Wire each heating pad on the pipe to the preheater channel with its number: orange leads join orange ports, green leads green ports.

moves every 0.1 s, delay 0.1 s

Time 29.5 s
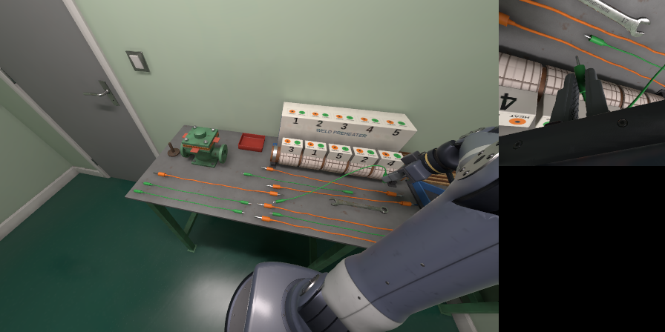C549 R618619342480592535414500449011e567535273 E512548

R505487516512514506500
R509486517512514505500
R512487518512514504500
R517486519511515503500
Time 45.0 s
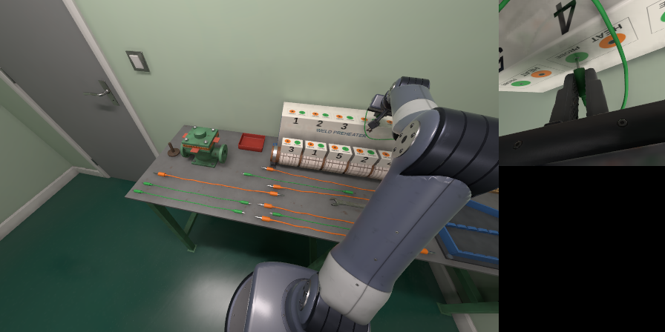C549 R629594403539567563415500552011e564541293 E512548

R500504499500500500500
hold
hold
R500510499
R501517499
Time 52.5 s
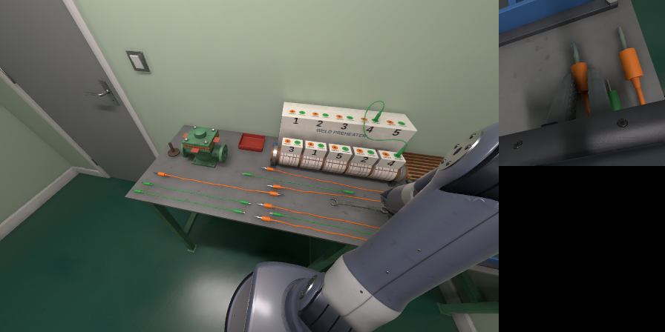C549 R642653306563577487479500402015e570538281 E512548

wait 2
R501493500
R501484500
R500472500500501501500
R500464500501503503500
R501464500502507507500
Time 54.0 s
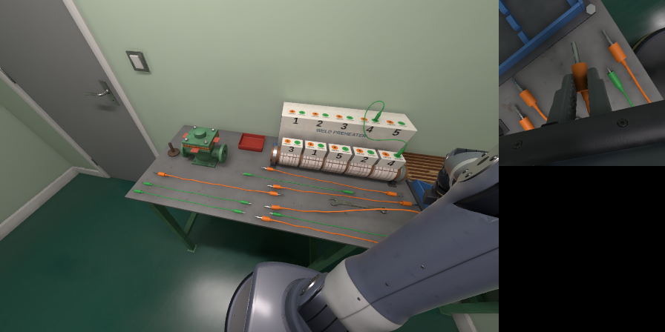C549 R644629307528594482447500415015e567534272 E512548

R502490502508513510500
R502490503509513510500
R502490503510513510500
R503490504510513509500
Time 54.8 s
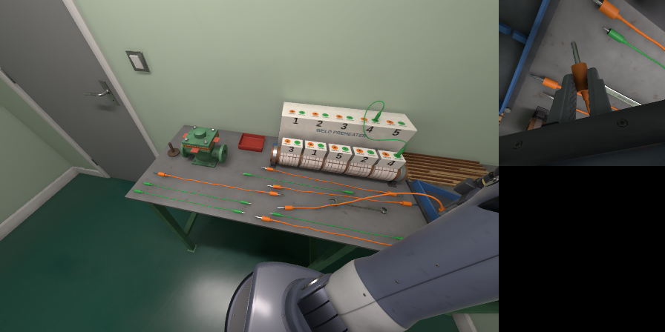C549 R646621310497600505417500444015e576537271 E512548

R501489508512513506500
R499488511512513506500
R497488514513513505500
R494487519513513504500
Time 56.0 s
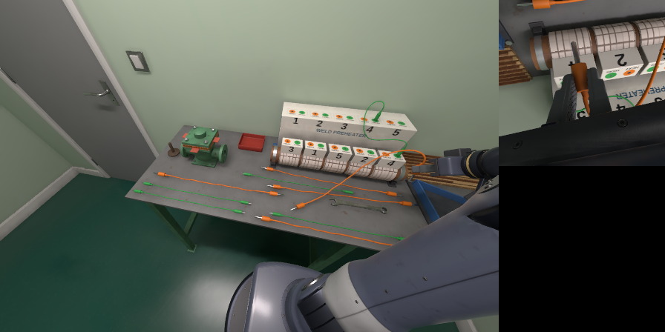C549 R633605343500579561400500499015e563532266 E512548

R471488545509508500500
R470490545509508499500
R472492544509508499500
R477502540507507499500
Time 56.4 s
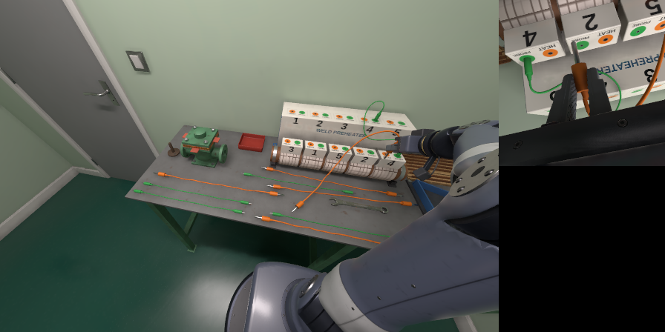C549 R620600363509570571401500512015e556531267 E512548

R483512534506505499500
R491518523
R498517512501501500500
R501510504
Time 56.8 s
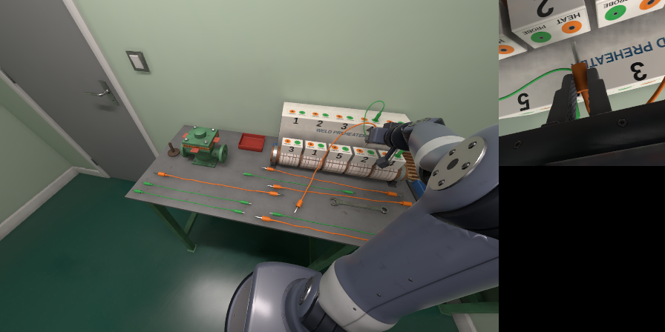C549 R612604377515564575402500520015e556532271 E512548

R500503500
hold
hold
R500504500500500499500
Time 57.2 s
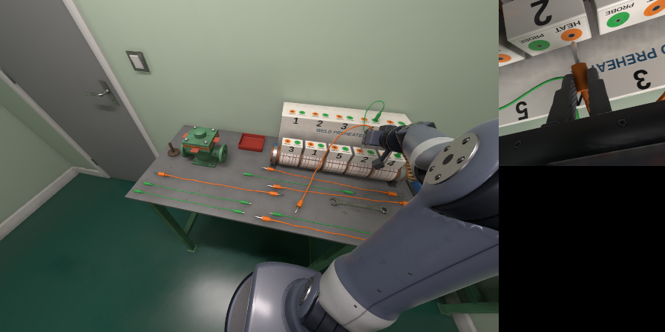C549 R612607379516564575402500521015e557532273 E512548

R500509500
R500510500
R500507499501500500500
R500504499
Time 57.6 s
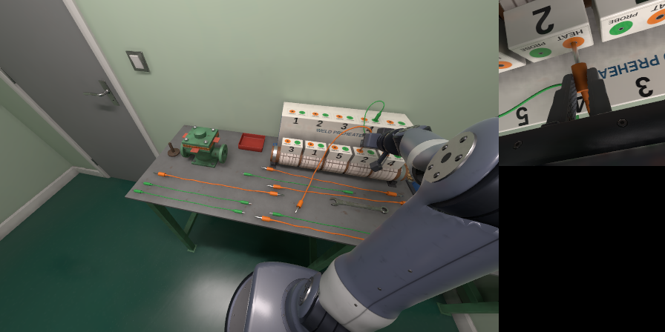C549 R612610379516564575402501521015e557533274 E512548

hold
R500500499499500500500
hold
hold
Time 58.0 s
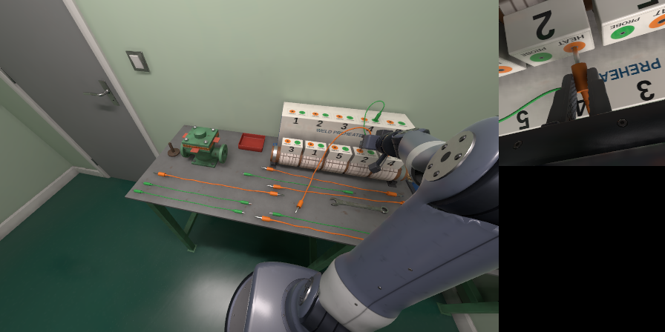C549 R612611379516563576402500521015e558533275 E512548

R500508499
R500516499
R500518499
R500518499
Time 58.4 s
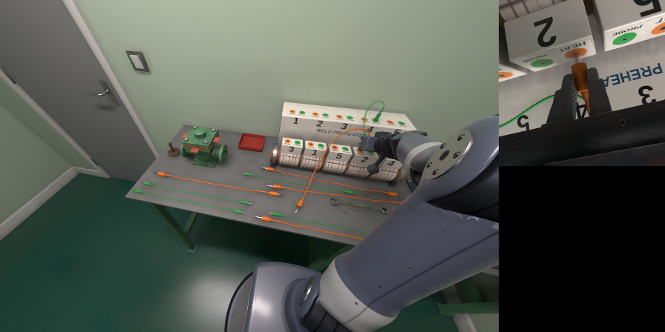C549 R612614379516563576402501521015e559533276 E512548

R501522500
R501522500497500501500
hold
hold
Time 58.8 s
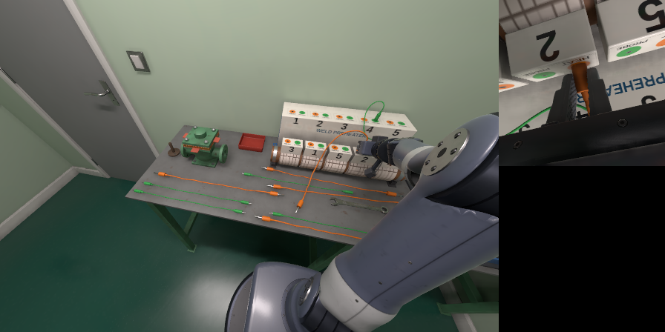C549 R613617379517562577402501521015e560534278 E512548

R500510499
R500504499
R500500499498500501500
R500497498
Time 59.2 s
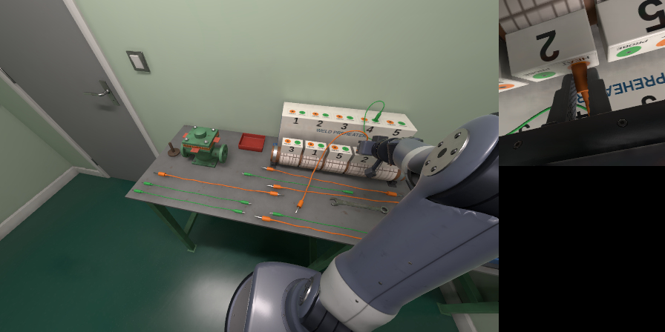C549 R613616379517563576402501521015e560534277 E512548

R500496498
hold
hold
R500498498500500500513
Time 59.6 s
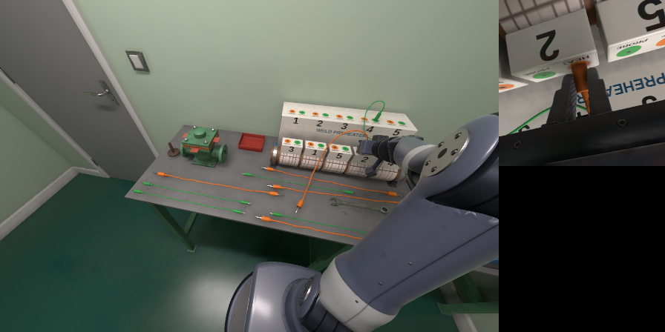C549 R612616379516563576402500521015e559534277 E512548

R500498497
R498494490
R495489483499500500500
R490486474496501501500
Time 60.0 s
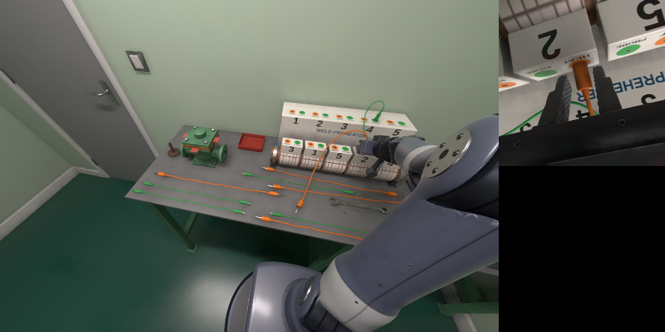C549 R612615377516563576402500521028e558533275 E512548

R485486467492502502500
R479492464487503503500
R475499464483504504500
R474501465482504505500
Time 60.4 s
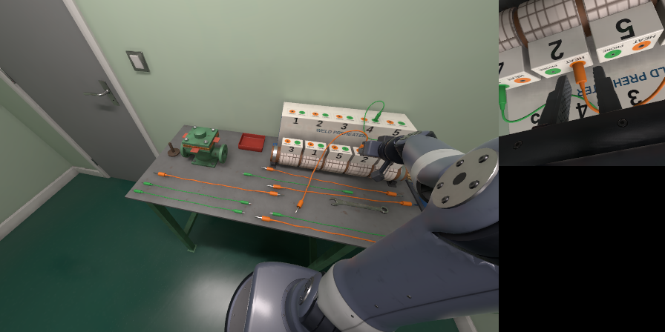C549 R606610364516572568403500523028e550530264 E512548

R474501464481505505500
R474501464481505505500
R473501465482504506500
R473502468482504507500
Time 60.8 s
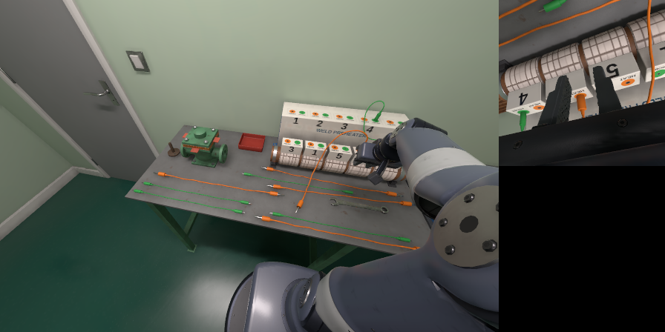C549 R595610349515588545405501530028e543529255 E512548

R474503472482504507500
R475505477482504507500
R475506482482504507500
R476508488482504508500
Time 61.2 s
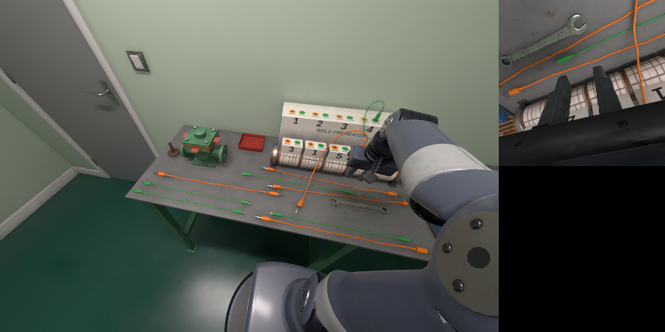C549 R583611337508598520407501536028e541529253 E512548

R477510492482504508500
R478511499483504508500
R479513504483505508500
R480516511483505509500
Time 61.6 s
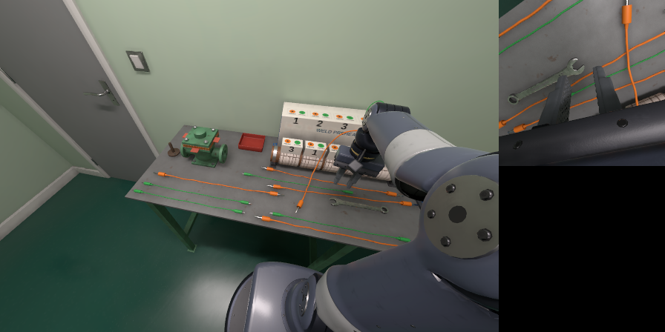C549 R573615333498600494409501542028e545529262 E512548

R481518517484504509500
R481519521484504509500
R481520522484504509500
R481526519485504509500
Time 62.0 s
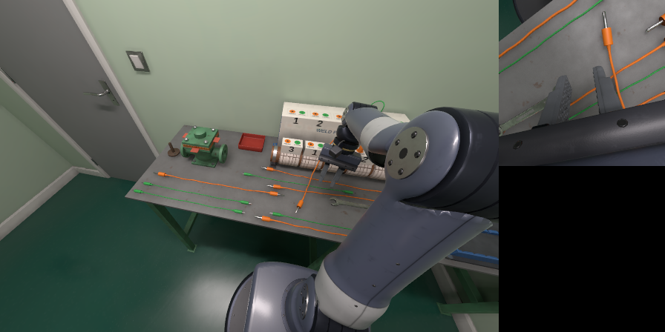C549 R564623340484594469412501548028e551534283 E512548

R481532514487504509500
R483535506491503507500
R487533497495502504500
R491526493
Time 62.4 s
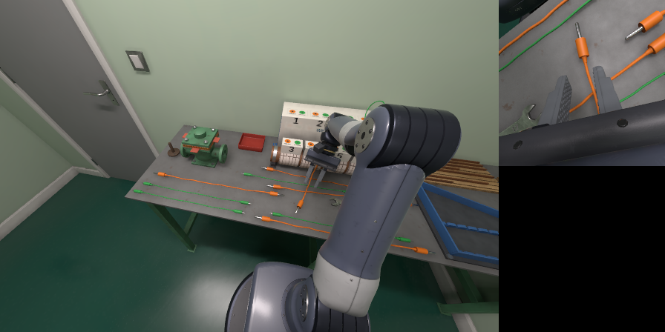C549 R556637346471583453415500553028e555544302 E512548

R495518494
R498508496
R500502498500500500500
hold
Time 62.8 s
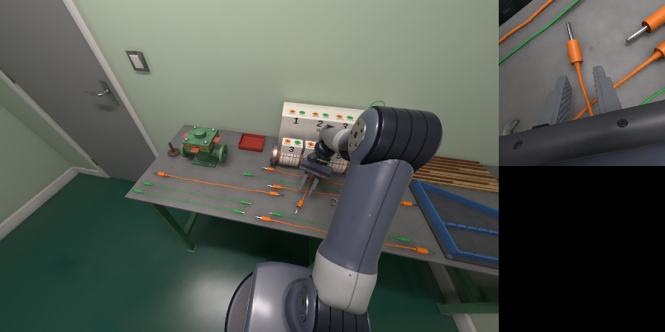C549 R553645344469582452415500553028e555546306 E512548

hold
R497503491500501500500
R493507484
R491510480500501500500
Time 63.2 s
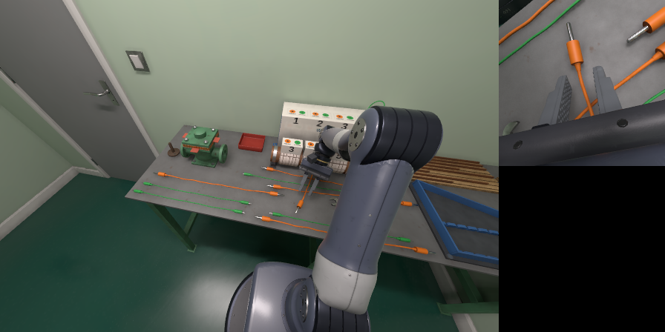C549 R553646343469582452416500554028e555546305 E512548

R492513481500502500500
R494514486
R497512493
R499507497
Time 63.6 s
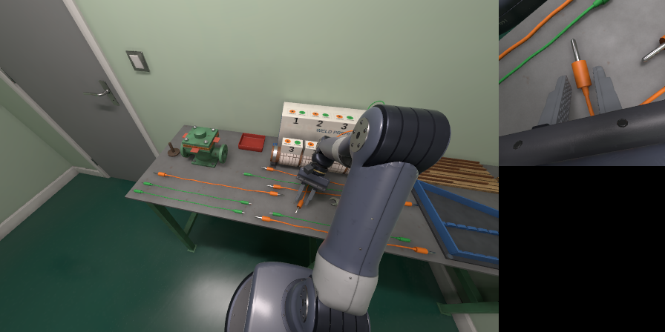C549 R550651335468582452417500556028e554545303 E512548

hold
R501500499500500500472
hold
R500500499
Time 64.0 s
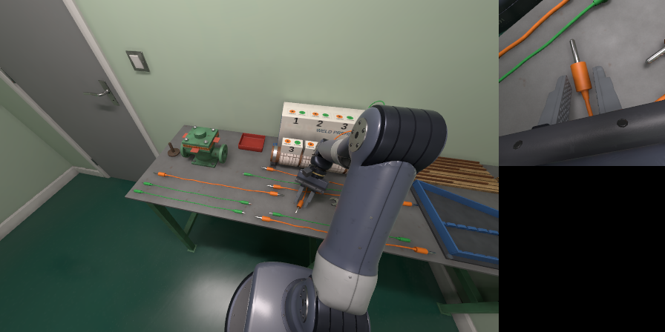C549 R549653335468582452417500555026e554545304 E512548

hold
hold
hold
R500492499
R500482499501500500500
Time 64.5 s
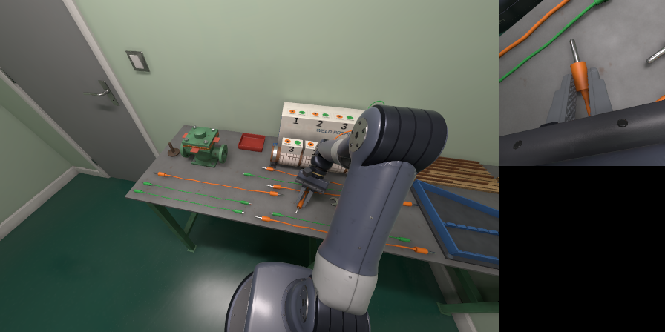C549 R549653335468582452417500555016e554545304 E512548

R500471501502500499500
R501462502503500498500
R502454505506499496500
R503450508509499494500
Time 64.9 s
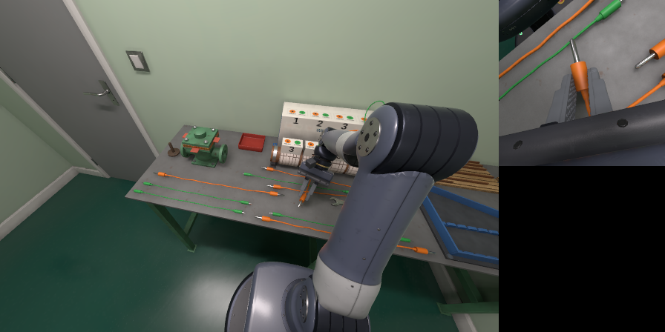C549 R550639336470584455417500555016e552540296 E512548

R504451512512500492500
R505454514515500490500
R505456515516500490500
R505458515516500490500
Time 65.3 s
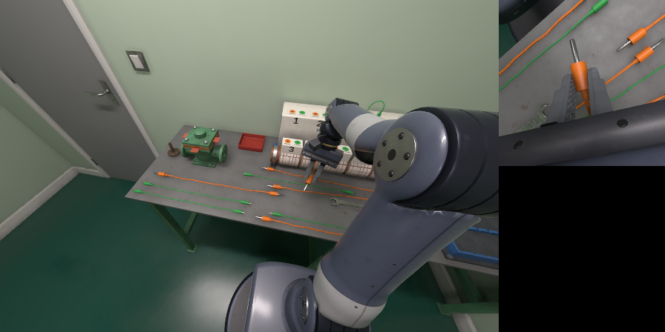C549 R551618341482595473416500555016e547533281 E512548

R506458516516499489500
R506458517516499489500
R506459518516500490500
R506462519516500490500
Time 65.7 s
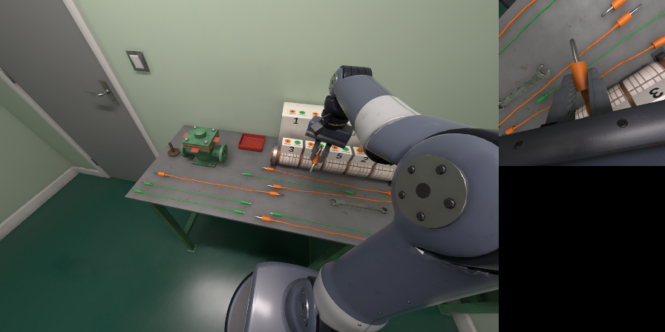C549 R554599349498600497416500554016e544530268 E512548

R507465521516500489500
R507468524516500490500
R508470527516499490500
R509474529516499490500
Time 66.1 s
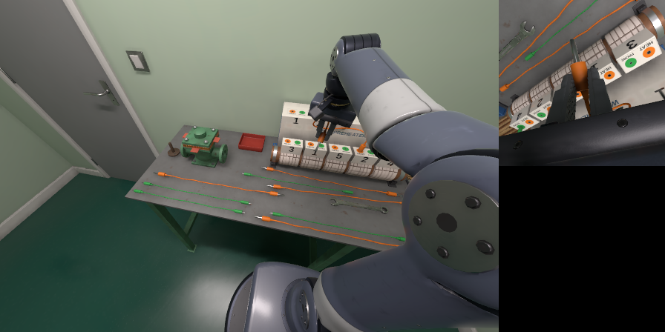C549 R556584359513597521416500554016e543529262 E512548

R509479532517500490500
R509483535517500489500
R510488539516500489500
R511494542516500490500
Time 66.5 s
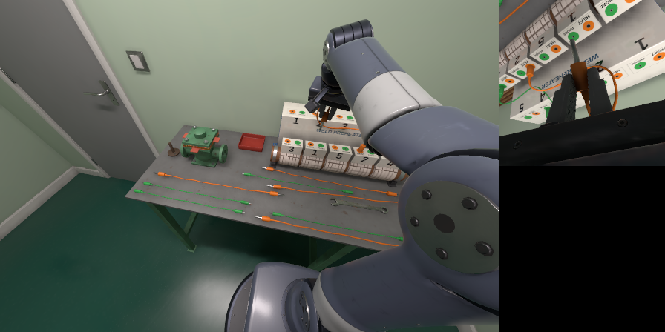C549 R560575374528586543416500554016e542529263 E512548

R512498545517499490500
R512501547517499490500
R513506549516500490500
R512512548514500491500
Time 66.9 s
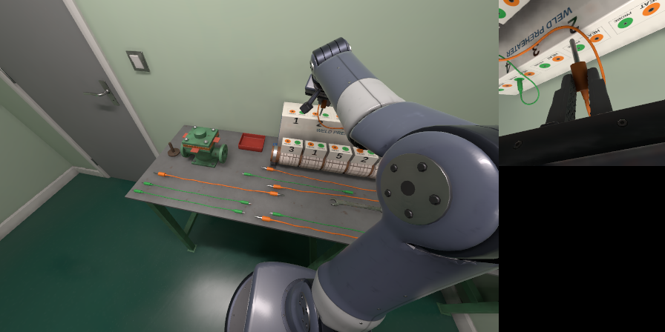C549 R565574394539568562415500553016e542530271 E512548

R510519540510500494500
R508523531505500497500
R506520520502500498500
R504514512501500499500
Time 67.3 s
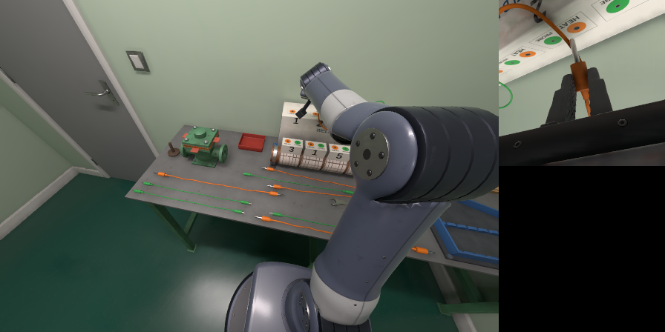C549 R568583411544557570415500553016e542534284 E512548

R503506504
R502502500
hold
hold
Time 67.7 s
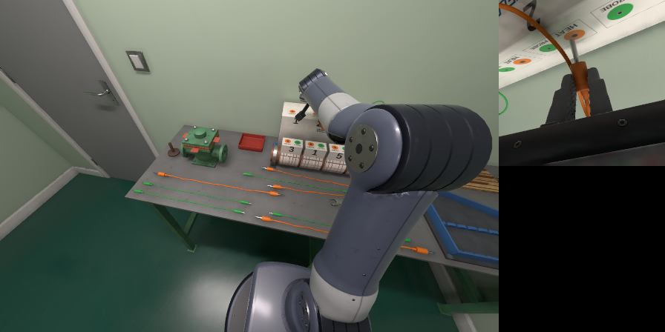C549 R569585413544556570415500553016e542536288 E512548

hold
R501501504
R502503508
R502505506
R502505501
